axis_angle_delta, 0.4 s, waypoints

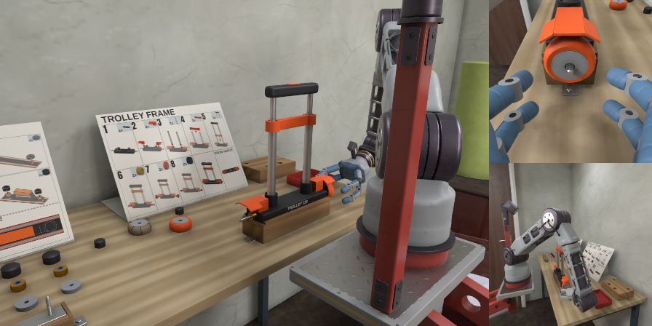R 608 -194 46, 0 93 -36, 100 1 1, 71, tips 18 -44 147, 18 43 147, -18 43 147, -18 -43 146. Base. Camera 14 660 426, 72 -63 -28, -66 -75 0

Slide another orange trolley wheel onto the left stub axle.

position: 4.4 -1.8 5.7; rotation: -0.83 -0.41 0.38 19.4; gripper: 7.1; thumb: 0.0 -0.1 0.0; index: 0.0 0.0 0.0; middle: 0.0 0.0 0.0; ring: 0.0 0.0 0.0
base: 0.0 0.0 0.0
